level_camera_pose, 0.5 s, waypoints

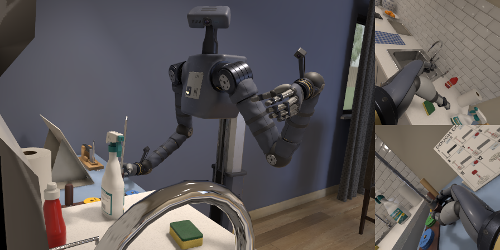R -264 456 1280, 9 2 -100, -97 -22 -9, 22, tips 14 28 124, 21 64 125, 4 65 125, -12 63 121, -28 61 109. L 205 66 814, -94 34 -9, -11 -4 99, 96, tips 15 12 123, 21 -106 124, 4 -106 125, -13 -107 122, -28 -104 102. Base. Camera 535, 1 17 99, 100 -7 0
R434614570509502400403478491022t500500500i500500500m500500500r500500500l500500500 L551516453406534491489496599096t500500500i500500500m500500500r500500500l500500500 B500500500

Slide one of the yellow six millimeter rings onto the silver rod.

R436615572496504400402480503007t502532487i499482494m500490496r500496499 L551517453
